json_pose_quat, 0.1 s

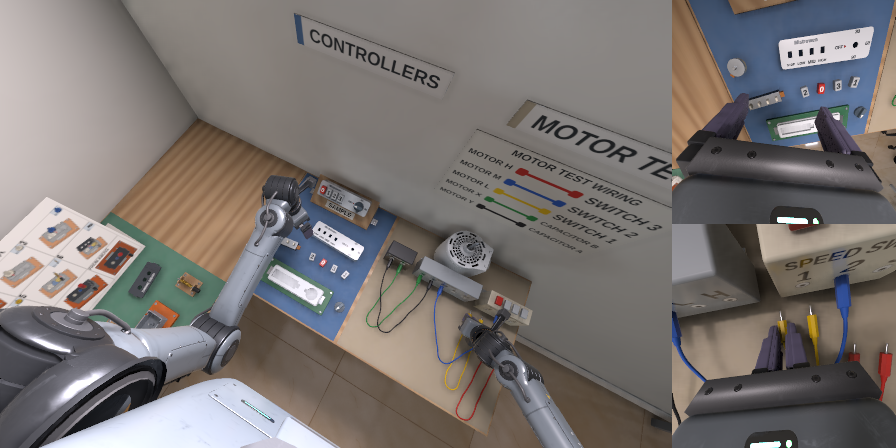R 436 -353 20, 42 0 -91, -1 -100 0, 11. L 421 274 180, 3 -6 -100, -37 -93 4, 94. Base. Camera 209 27 959, 32 17 -93, 47 -88 0
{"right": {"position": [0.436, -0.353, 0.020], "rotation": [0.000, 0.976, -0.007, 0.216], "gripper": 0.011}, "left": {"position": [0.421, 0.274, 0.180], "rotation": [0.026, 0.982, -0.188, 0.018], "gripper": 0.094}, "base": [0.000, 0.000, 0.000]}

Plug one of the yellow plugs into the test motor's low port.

{"right": {"position": [0.435, -0.343, 0.042], "rotation": [0.001, 0.976, -0.007, 0.216], "gripper": 0.000}, "left": {"position": [0.421, 0.273, 0.180]}}
